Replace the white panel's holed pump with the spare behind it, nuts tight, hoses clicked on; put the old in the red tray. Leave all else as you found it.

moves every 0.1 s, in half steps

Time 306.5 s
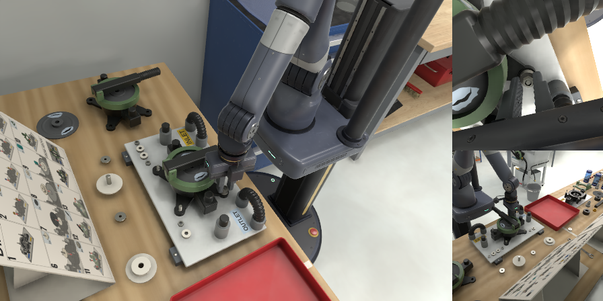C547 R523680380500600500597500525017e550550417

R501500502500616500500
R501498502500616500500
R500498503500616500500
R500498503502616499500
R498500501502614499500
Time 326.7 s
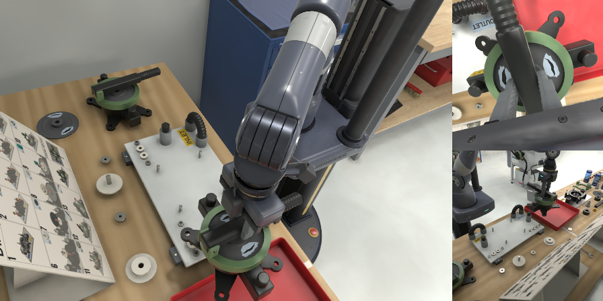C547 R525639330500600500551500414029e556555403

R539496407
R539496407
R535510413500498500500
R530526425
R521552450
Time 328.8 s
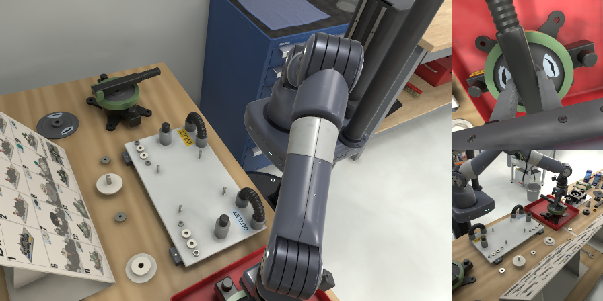C547 R538669299500600500552500415029e556580377

R500502503
R500504503
R500504503
R500506503
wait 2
R500504503500500500521
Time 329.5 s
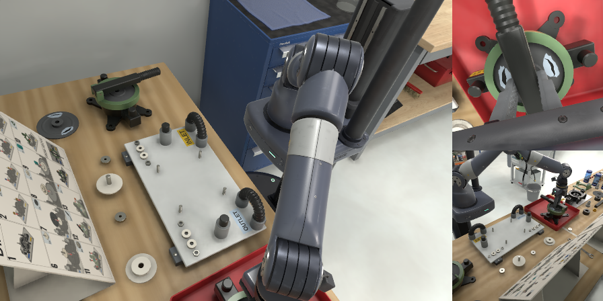C547 R538669299500600500552500415029e556580376

R500500503
R500496503
hold
hold
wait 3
R503480503
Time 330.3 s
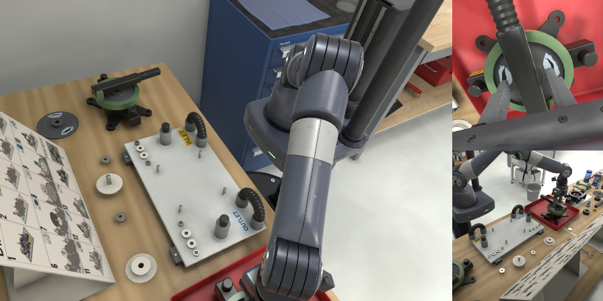C547 R538669299500600500552500415050e556580377

R501460504
R496438508
R491430518
R475446543500498500500
R461476570
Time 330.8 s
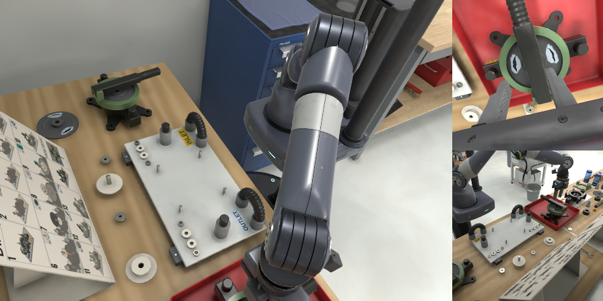C547 R535656303500600500553500415050e556572383

R449492587
R446498595500498500500
R444500599
R444500599500498500500
R442502598
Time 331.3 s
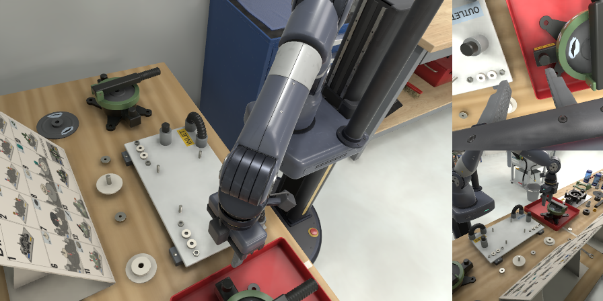C547 R520655329500600499554499416050e551559399

R444502596500498500500
R445500598
R442500600501498502500
R442500600
R442502598500498500500
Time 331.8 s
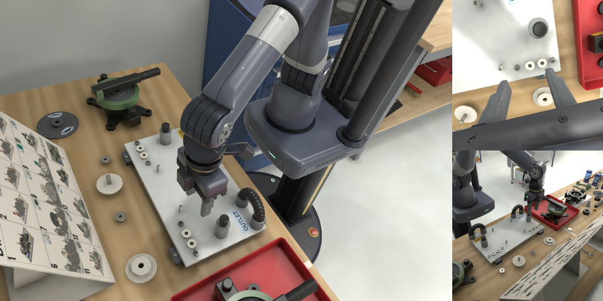C547 R505656355500600499556500417050e547552414

R442502598500498500500
R442502598501498502500
R445500598501498502500
R444500596
R444502596500498500500
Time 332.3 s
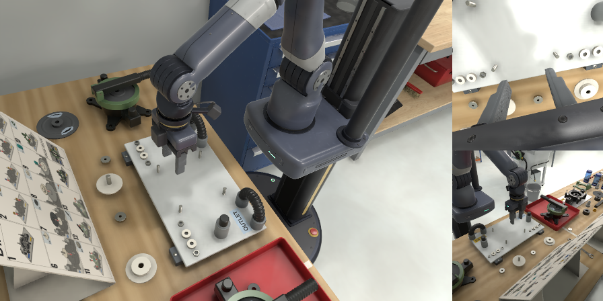C547 R489657381500600499557499418050e543549426

R442502598
R442502598501498502500
R442502598
R443502595503498500500
R441500596
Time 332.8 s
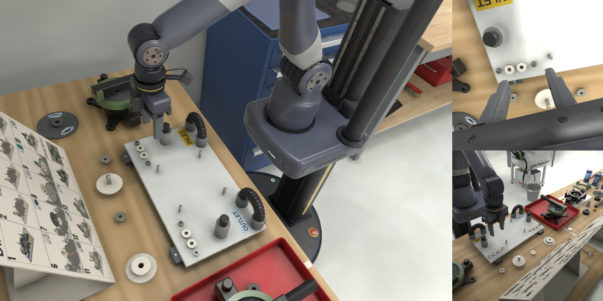C547 R473657408500600500559499419050e536549435

R443502595501498502500
R444502596501496502500
R444502596
R441502596500498500500
R443502595
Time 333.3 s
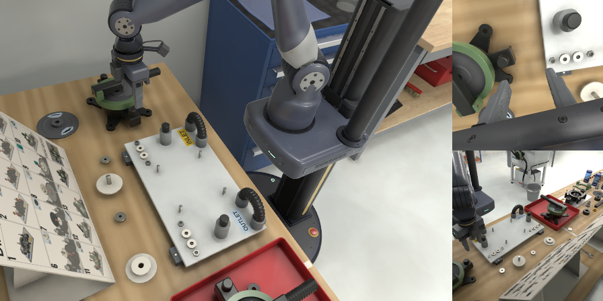C547 R457658435501600500561499421050e527553444

R444502594501498502500
R444502594501498502500
R446502589
R460500568
R475500543501498502500
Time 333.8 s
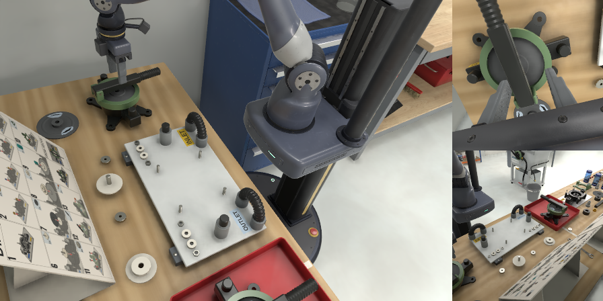C547 R443659458501600500562499421050e517559454

R488500520
hold
hold
R503498500
R503498500
hold
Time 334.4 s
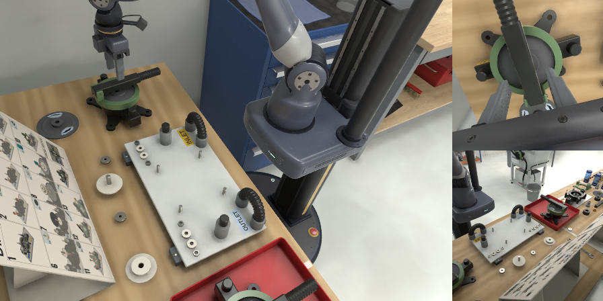C547 R441659461500600500562500422050e516560455

R503500497
hold
hold
R502498499
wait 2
R501508502
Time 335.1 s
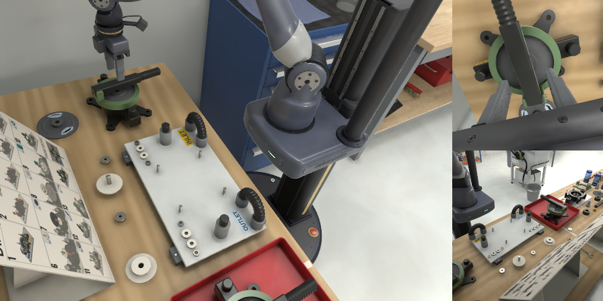C547 R441659460500600500562500422050e516560455

R503518503
R502534506
R502544509
R503538507
R502524506
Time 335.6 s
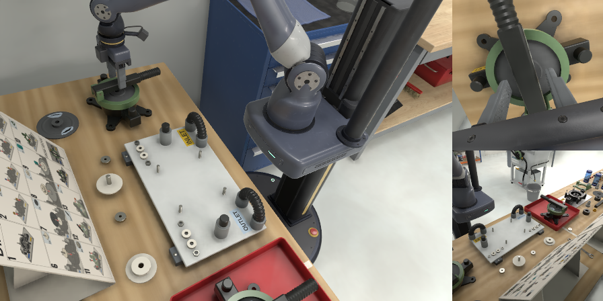C547 R441668462500600500562500422050e513563456

R501514502
R500508500
R503504500
R501502502
hold
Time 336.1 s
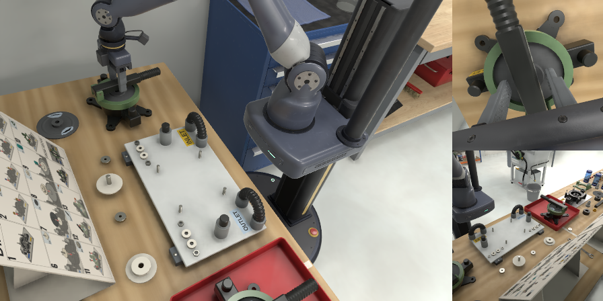C547 R441670462500600500562500422050e512564456

hold
R503498500500500500460
R503500500500500500460
R502500499500500500460
R502500499500500500464
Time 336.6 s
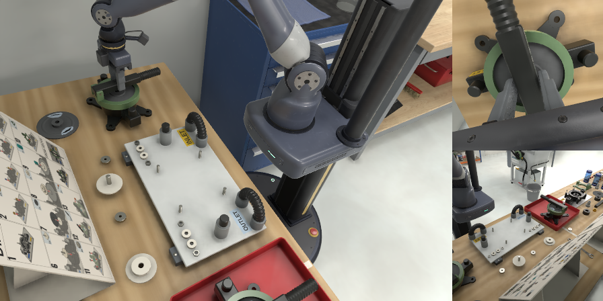C547 R441671462500600500562500422029e511564456

hold
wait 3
R501494502
R501490502
R500480500
R502468499
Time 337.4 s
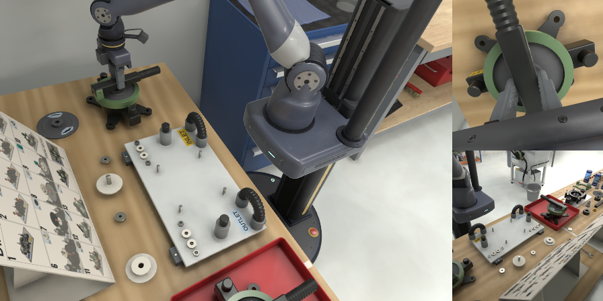C547 R441669462501600500562500422029e512564456

R502460499
R501448502
R501424502
R502402499
R510398490
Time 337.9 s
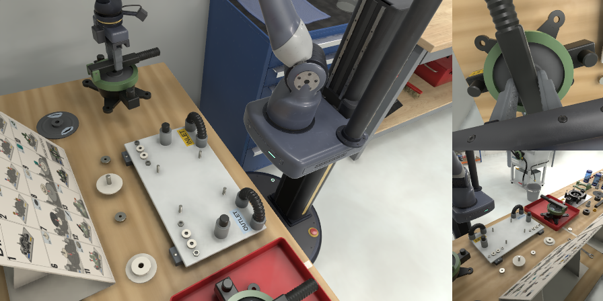C547 R441653462501600500562500422029e518558455

R521408475
R542436451498502501500
R560468431500504500500
R570486421500506500500
R572492417500506500500
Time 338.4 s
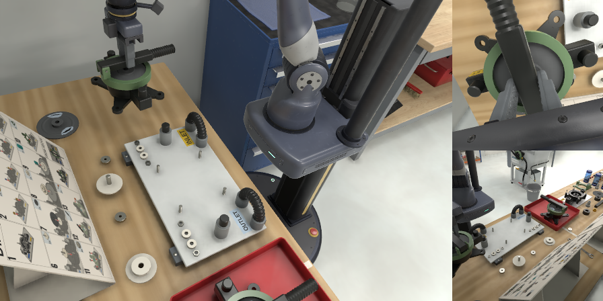C547 R455639445500600500559500419029e533549449

R573494416
R572496417500504500500
R572496417499504498500
R572496417499504498500
R572496417500504500500
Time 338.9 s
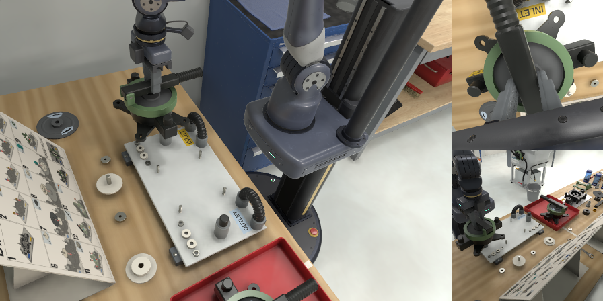C547 R475639422500600501556501417029e547544444

R572496417500504500500
R570494418499504498500
R572494417499506498500
R570496418
R569498419500504500500
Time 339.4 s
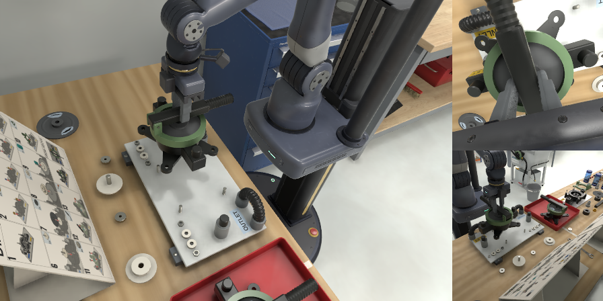C547 R494639399500600501552501415029e557542440

R560502428500504500500
R549510443499504498500
R528536467
R510560487
R502560499
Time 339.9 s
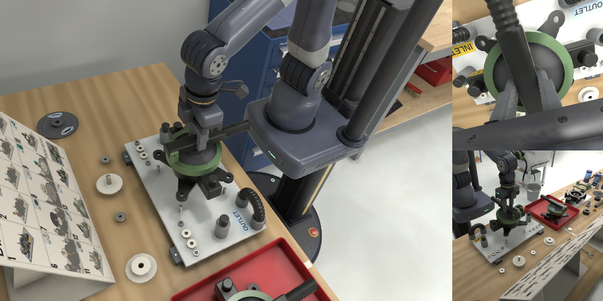C547 R503647388500600500550500414029e556543435

R500542503
R500518503
hold
hold
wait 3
R498494504
